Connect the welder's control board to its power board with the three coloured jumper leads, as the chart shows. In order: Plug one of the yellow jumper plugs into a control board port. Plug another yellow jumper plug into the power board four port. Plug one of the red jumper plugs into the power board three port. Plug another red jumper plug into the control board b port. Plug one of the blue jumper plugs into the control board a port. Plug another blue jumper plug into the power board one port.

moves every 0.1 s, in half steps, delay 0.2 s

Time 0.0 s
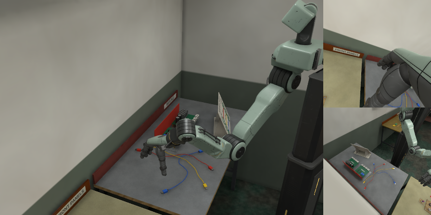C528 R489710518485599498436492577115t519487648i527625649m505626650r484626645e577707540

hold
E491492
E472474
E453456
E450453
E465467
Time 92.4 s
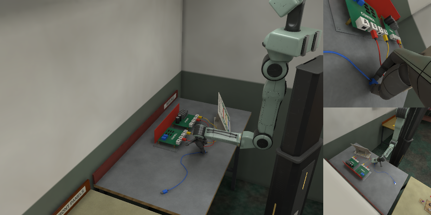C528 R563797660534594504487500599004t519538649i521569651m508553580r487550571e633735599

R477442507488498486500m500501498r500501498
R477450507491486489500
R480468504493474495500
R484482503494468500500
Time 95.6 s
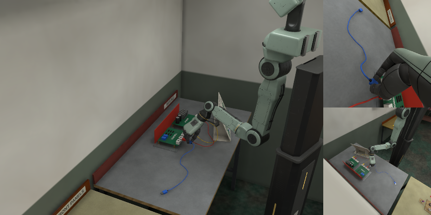C528 R543784665488597523415503447004t519538649i521569651m508554576r487551568e626735606

R491506508500464503500
R492506507500466503500
R493506504500470503500
R493506504500476503500
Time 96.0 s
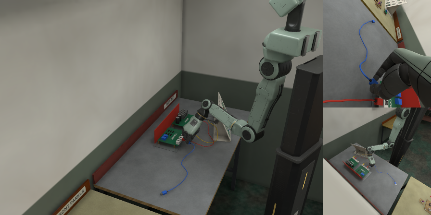C528 R540785666479596519434500425004t519538649i521569651m508554576r487551568e621733613

R494506505501482504500
R491510505504490505500
R487512506504496505500
R490508503503500503500
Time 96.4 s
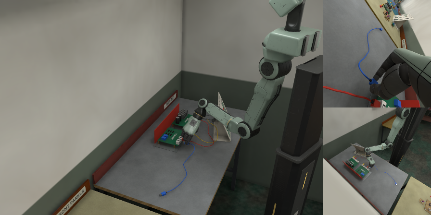C528 R539786667473595515449499414004t519538649i521569651m508554576r487551568e617732619

hold
hold
hold
hold
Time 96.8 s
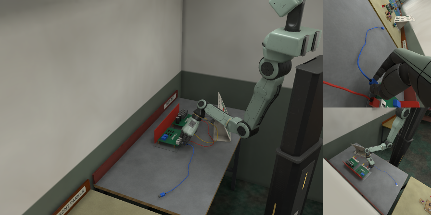C528 R537788668470594517451500413004t519538649i521569651m508554576r487551568e616732619

R497500500500496500500
R493498501500492500500
R490498503
R491498505
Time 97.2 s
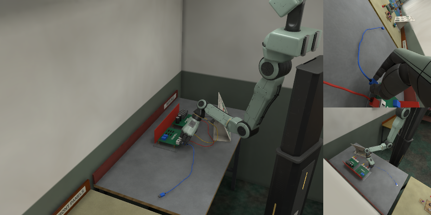C528 R536788668470594516452500413004t519538649i521569651m508554576r487551568e616732620

R493500504
R493500504
R493500504
R493500504
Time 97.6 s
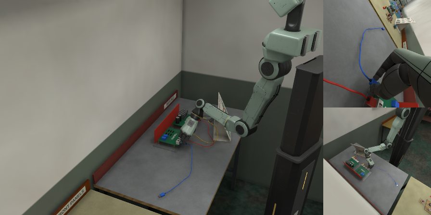C528 R534788669470594516454500411004t519538649i521569651m508554576r487551568e614731622

hold
hold
R495502504t501513497i502488496r500501500
R492504507t501518494i503483493
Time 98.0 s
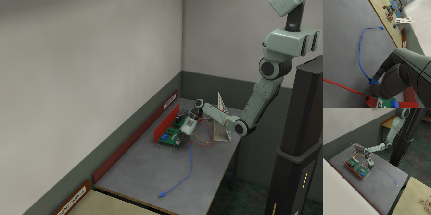C528 R533788669470594515454500411004t520538649i521569651m508554576r487551568e614730622

R491502505t501519494i503482493
R490502506
R488502508r500500499
R488500508
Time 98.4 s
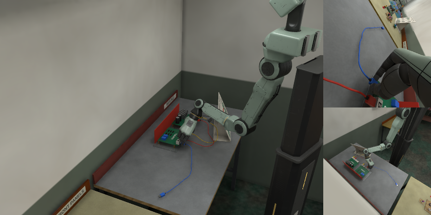C528 R533788669470594515454500411003t521539648i522569650m508554576r487552568e613730623

R490502506
hold
hold
R492502507t500522493i504478491r500500501
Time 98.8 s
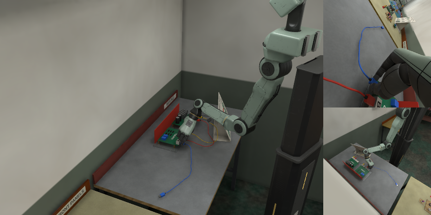C528 R532788670470594515454500411003t522539648i522569650m508554576r487552567e612730624

R494502508t501532487i506468485
Rt502534486i507466483
Rt501534486
R489502509r500500499
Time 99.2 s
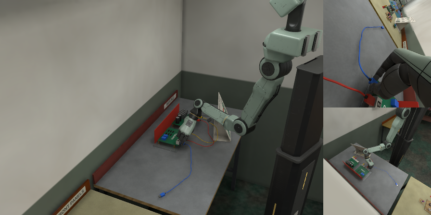C528 R532788670470594515454500411003t522540648i522569650m508554576r487552568e612730624

R486502512
R483502514
R479502515
R477502517
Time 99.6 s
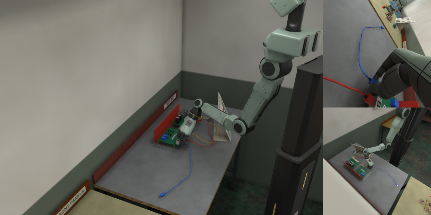C528 R532788670470594515454499411002t522540648i522569650m508554576r487552567e612730624

R474502519
R474504522
R477504520
R477504520
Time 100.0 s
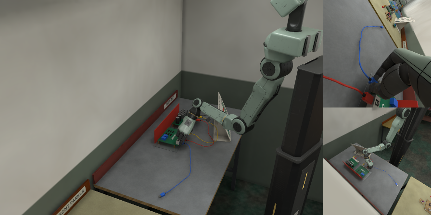C528 R531788671471594515454499411002t522540648i522569650m508554576r487552567e611729626

hold
hold
R483504514
R489504509
R494504505
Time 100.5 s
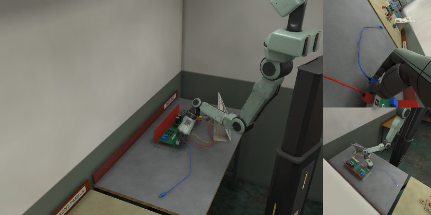C528 R530788671471595514454499411002t522540648i522569650m508554576r487552567e610729626

R498504504t501526490i504473488
Rt501509498i502491497
Rt501500500i499500500
Rt500499500i499500500
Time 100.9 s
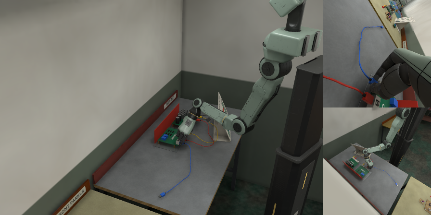C528 R531788671470594515454500411003t521540648i523569650m508554576r487552567e611729625

Rt500499500i499500500
Rt500499500i499500499
R498502501t500497500i499501499
Rt499494500i499506499m500499503r500499504
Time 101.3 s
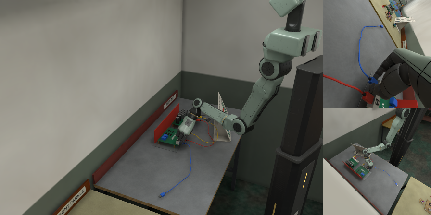C528 R531788671470594515454500411006t522538648i523572651m508554576r487552567e611729625

Rt498496500i498506499m500498505r500497507
Rt498499500m500499509r500497508
Rt498500500i500501500m500501506r500498507
Rt498500500m499501505r500500505
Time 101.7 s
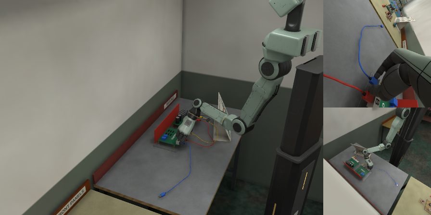C528 R530789671470594516454500411011t522535648i521577650m508553579r487550571e611729625

Rr500500504
Ri500499500m500500503
hold
R502498499m500500502
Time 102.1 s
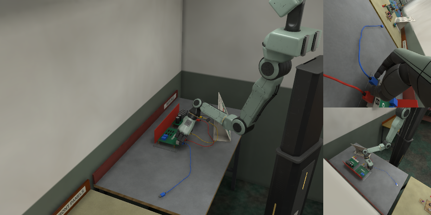C528 R530789671470594516453500411012t519535648i521578650m508553586r487548579e611729625

R503486497
R505472490t500497500i499503500m500499502
R502466475499506498500i499504500
R498466457499512496500
R490474440496522493500
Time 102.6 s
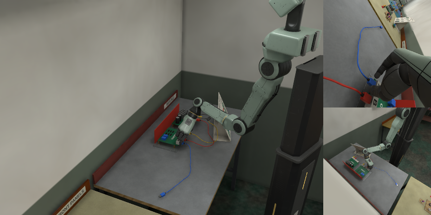C528 R531785671470594516453500411012t519534648i521578650m508553589r487548580e612730624

R485484431493530492500
R483494431492532491500
R481498432492532491500
R481500435492534494500
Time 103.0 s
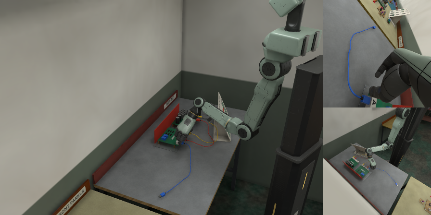C528 R530779658477596518440500420016t519532648i520581650m508552590r487548580e617733615

R482502439490534495500
R483502441489534493500
R483502441489534493500
R483502443489532496500
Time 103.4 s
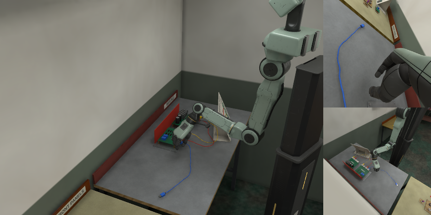C528 R526780644488598516421501439016t519532648i520581650m508552590r487548580e622734606

R484502445489532496500
R486502446489534496500
R486500446487534498500
R486502446489534499500
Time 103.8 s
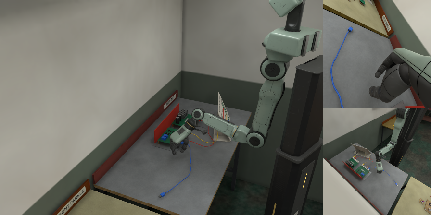C528 R522780630497599510408501461016t519532648i520581650m508552590r487548580e626735602

R484502448489534499500
R487502448487534500500
R487502448487534500500
R487502448487534500500
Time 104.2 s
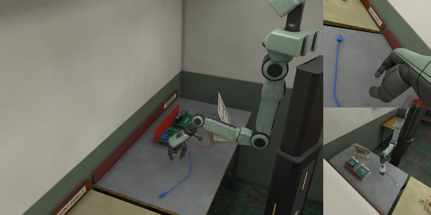C528 R519780618500600502401500487016t519532648i520581650m508552590r487548580e629735600

R486502446489534502500
R487502445489532502500
R488502447487532503500
R487502445487534503500
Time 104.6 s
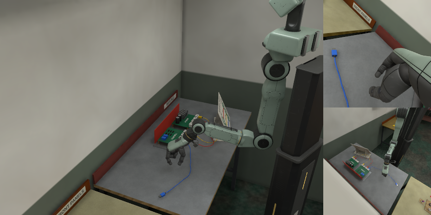C528 R516781606499600493401500513016t519532648i520581650m508552590r487548580e632735599

R489504444488534505500
R487504442488534505500
R486504441488534505500
R485506439490534506500
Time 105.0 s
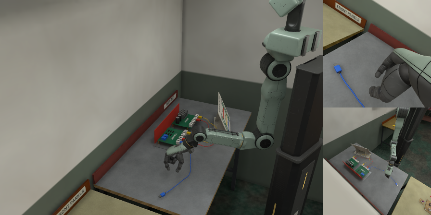C528 R513781593494599485408500538016t519532648i520581650m508552590r487548580e632735599

R486510438490534506500
R488514439490532506500
R487516442491528508500
R488518449492524507500
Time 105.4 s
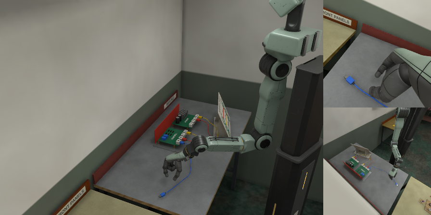C528 R510783579484597480421500561016t519532648i520581650m508552590r487548580e628735598

R493522458494520505500
R495520470495514504500
R497518481497510503500
R498510491498506501500
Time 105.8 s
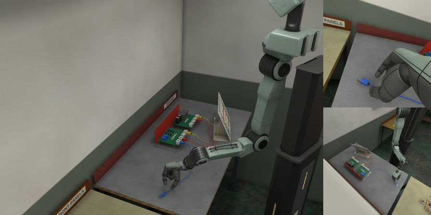C528 R507787568475595479434500575016t519532648i520581650m508552590r487548580e623734595

hold
hold
hold
R489506502500502500500
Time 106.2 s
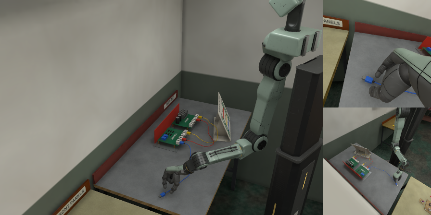C528 R506790565473594479438500579016t519532648i520581650m508552590r487548580e621734594

R477514504500504500500
R471524503500504500500
R473530505500506500500
R485528505
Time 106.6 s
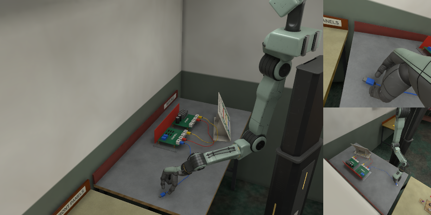C528 R503792566473594479440500580016t519532648i520581650m508552590r487548580e619734593

R496522501
R500512500
hold
hold
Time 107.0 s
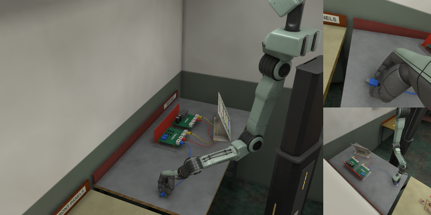C528 R500798566472594480441500581016t519532648i520581650m508552590r487548580e614733591

Rt500503500i500497500
Rt500505500i500496500
Ri500496500
Rt500504500i500495500
Rt500503500i500495500
Rt500503500i500495500
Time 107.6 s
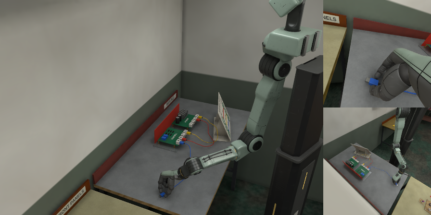C528 R500798566472594480441500581010t519536648i520578650m508552590r487548580e614733591

Rt500503500i500495500
Rt500503500i500495500
Rt500501500i500498499
Rt501504499i501495498m500500498r500500498
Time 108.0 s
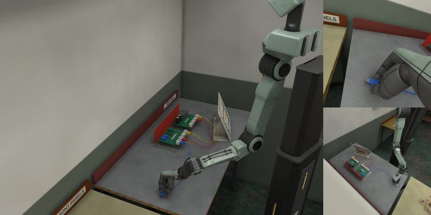C528 R500798566472594480441500581005t519539648i521573650m508552590r487548580e614733591

Rt501508498i501491497m500499496r500500496
Rt501509497
Rt501510497i501491497m500500496r500500496
Rm500500496r500500497
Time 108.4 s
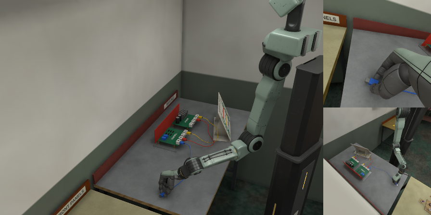C528 R500798566472594480441500581003t519539649i521571650m508552588r487548578e614733591

Rm500500496r500500497
Rm500500496r500501497
hold
R500492503m500500496r500501497
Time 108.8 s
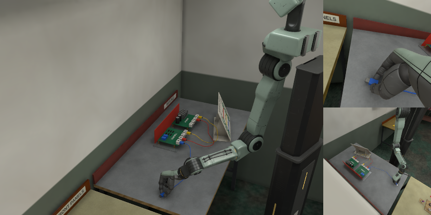C528 R500798566472594480441500581002t519540648i521571650m508552583r487548573e614733591

R501478504499500498500
R505460512497504497500m500501497r500501497
R507446523499510496500
R513442539499518496500
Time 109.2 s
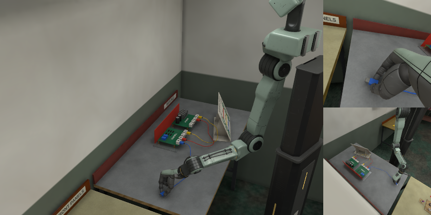C528 R500796567473594479441501581002t519540648i521571650m508552579r487550570e615733591

R518446561498528494500i501491498m500501498r500501499
R522456578499534493500
R522470587501536492500
R520484588501536492500
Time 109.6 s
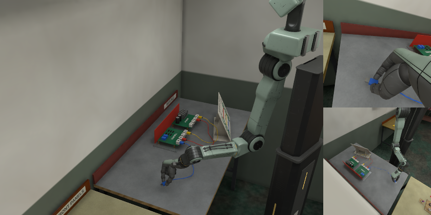C528 R503783576473595481453504588003t519540648i521571650m508553577r487551568e616734593

R519490587502536493500
R519492584502538493500
R519494584502538493500
R516494584503538495500
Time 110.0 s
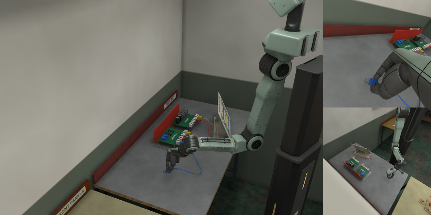C528 R508779595474596488479506598003t519540648i521571650m508554575r487551567e616734595

R516494584503538495500
R519494587505536493500
R522494587505536493500
R525492587506538495500
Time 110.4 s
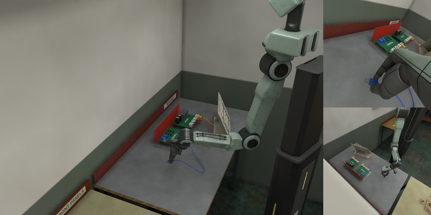C528 R512777614476597496508506599003t519540648i521571650m508554575r487551567e612733596

R528492592506538495500
R534492595505534496500
R540492595505528496500
R545492593504520499500
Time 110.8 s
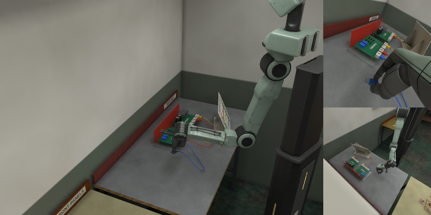C528 R518776634480598505536502593003t519540648i521571650m508554575r487551567e607732599

R550492592
R556494589
R559494587503500500500
R561498587504500502500
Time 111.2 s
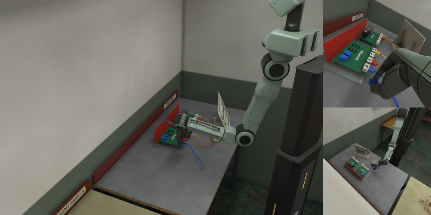C528 R528774655482598509549501587003t519540648i521571650m508554575r487551567e610732604

R563502586505500503500
R562506584505500503500
R563510583504500505500
R562514584504500505500
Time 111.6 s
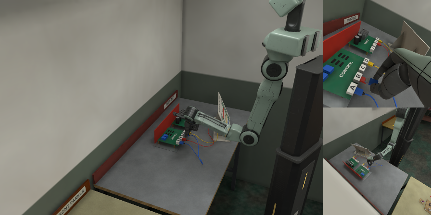C528 R541773675481598510550500587003t519540648i521571650m508554575r487551567e618734605

R562516584505500506500
R557520585505500506500
R554522588507500505500
R545524586507500505500
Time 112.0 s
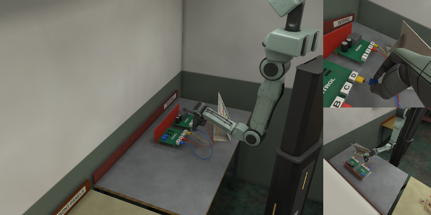C528 R555776694477597512549501587003t519540648i521571650m508554575r487551567e624734605

R531526579505500506500
R515528566505500506500
R499530551505500503500
R486528536504500502500
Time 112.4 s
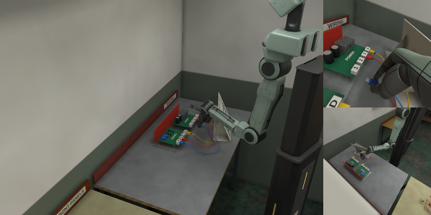C528 R565782712473595514549501587003t519540648i521571650m508554575r487551567e623734609

R483522520503500503500
R484512509
R493506501
hold
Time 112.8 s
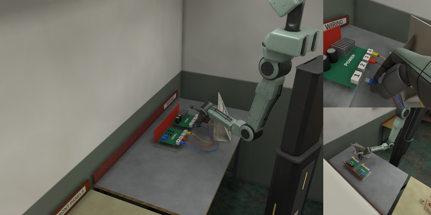C528 R563788721471594516549501587003t519540648i521571650m508554575r487551567e620733614

hold
hold
R495498504
R492496507
